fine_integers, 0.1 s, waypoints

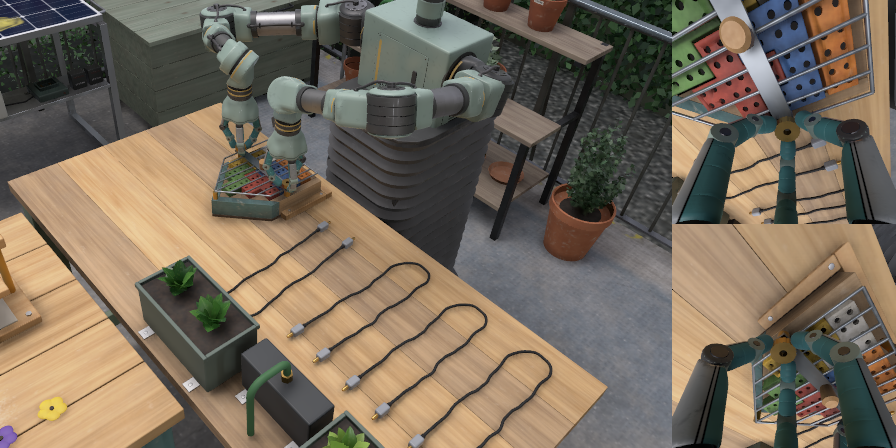R 428 -218 93, 0 0 -100, -34 94 0, 25, tips 0 -22 147, 20 6 147, -13 13 146. L 429 -35 94, 0 0 -100, -99 -12 0, 25, tips 0 22 147, 12 -11 146, -22 -7 147. Base. Camera 1223 887 1053, -55 -51 -67, -73 68 8
42763,-21845,9282,-5376,30948,-49,2478,0,-2170,14747,1976,565,14678,-1325,1349,14591,42930,-3463,9368,-23519,20766,15,2477,0,2210,14666,1205,-1073,14556,-2182,-701,14735,0,0,0

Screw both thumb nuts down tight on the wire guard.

42794,-21797,9267,-5388,30930,-7,2956,0,-2570,14647,2076,765,14578,-1725,1449,14591,42872,-3342,9341,-23505,20777,24,2952,0,2510,14666,1505,-1173,14556,-2319,-873,14725,21,39,-5
